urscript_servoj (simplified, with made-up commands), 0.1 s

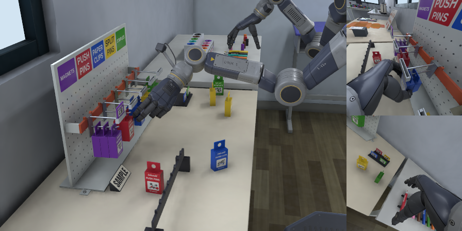R joints 66 46 -50 114 42 -98 10, 461 -324 983, 0 0 -100, 100 0 0, 96, tips 15 -12 123, 21 106 124, 4 106 125, -13 107 122, -28 104 102. L joints -11 50 14 53 -52 -65 110, 736 286 919, 68 1 -73, 1 -100 -1, 39, tips 15 -17 124, 24 -71 125, 7 -71 125, -10 -42 58, -21 -41 52. Torso joints 569. Base. Camera 385 1330 1388, 21 -89 -40, -98 -22 -3
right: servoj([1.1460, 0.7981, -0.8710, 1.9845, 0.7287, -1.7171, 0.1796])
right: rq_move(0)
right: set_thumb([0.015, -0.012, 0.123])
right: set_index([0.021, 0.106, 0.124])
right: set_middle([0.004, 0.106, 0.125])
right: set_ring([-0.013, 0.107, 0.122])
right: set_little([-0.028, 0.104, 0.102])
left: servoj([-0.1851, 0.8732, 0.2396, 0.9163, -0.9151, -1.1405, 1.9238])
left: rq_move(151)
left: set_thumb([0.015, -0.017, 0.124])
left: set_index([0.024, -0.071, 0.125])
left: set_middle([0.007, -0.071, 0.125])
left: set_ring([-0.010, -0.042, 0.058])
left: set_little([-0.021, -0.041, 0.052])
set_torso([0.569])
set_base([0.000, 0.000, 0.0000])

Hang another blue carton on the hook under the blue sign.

left: servoj([-0.1814, 0.8858, 0.2364, 0.8871, -0.9210, -1.1300, 1.9387])
left: rq_move(188)
left: set_thumb([0.015, -0.019, 0.124])
left: set_index([0.024, -0.070, 0.126])
left: set_middle([0.007, -0.069, 0.125])
left: set_ring([-0.011, -0.042, 0.058])
left: set_little([-0.020, -0.040, 0.053])
set_base([0.000, 0.000, -0.0001])
